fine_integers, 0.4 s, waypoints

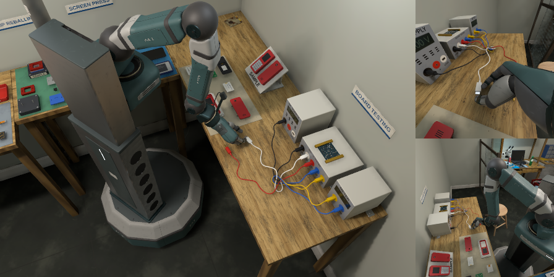R 206 -415 826, 64 -28 -72, -54 -82 -17, 11, tips 15 28 124, 15 66 126, 7 43 74. Base. Camera -466 -771 1908, 44 35 -83, 59 -81 -2
20647,-41516,82555,27062,-9064,11558,1114,1510,2849,12431,1525,6595,12591,655,4330,7421,0,0,0

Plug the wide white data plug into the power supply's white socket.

20571,-42312,83955,29566,-4202,7177,1093,1524,2858,12434,1525,6495,12491,650,4326,7427,11,0,3
